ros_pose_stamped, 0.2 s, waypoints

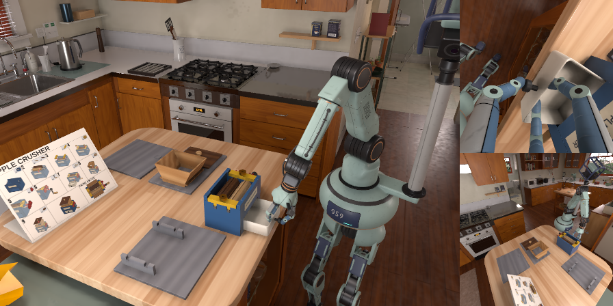R 388 -142 967, 7 -25 -97, 25 -93 26, 39, tips 0 -30 151, 23 12 148, -22 13 147. Base. Camera 1284 409 1845, -65 -57 -50, -65 76 -1
pose: {position: {x: 0.3878, y: -0.1418, z: 0.9666}, orientation: {x: 0.983, y: 0.131, z: 0.018, w: 0.128}}
gripper: {position: 0.0388}
thumb: {thumb_x: 0.0000, thumb_y: -0.0303, thumb_z: 0.1510}
index: {index_x: 0.0232, index_y: 0.0120, index_z: 0.1477}
middle: {middle_x: -0.0224, middle_y: 0.0126, middle_z: 0.1473}
base: {forward: 0.0000, left: 0.0000, turn_left: 0.000}

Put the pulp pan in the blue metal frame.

pose: {position: {x: 0.3924, y: -0.1595, z: 0.9676}, orientation: {x: 0.982, y: 0.131, z: 0.019, w: 0.131}}
gripper: {position: 0.0241}
thumb: {thumb_x: 0.0000, thumb_y: -0.0195, thumb_z: 0.1483}
index: {index_x: 0.0181, index_y: 0.0041, index_z: 0.1449}
middle: {middle_x: -0.0179, middle_y: 0.0052, middle_z: 0.1445}
base: {forward: 0.0000, left: 0.0001, turn_left: 0.000}
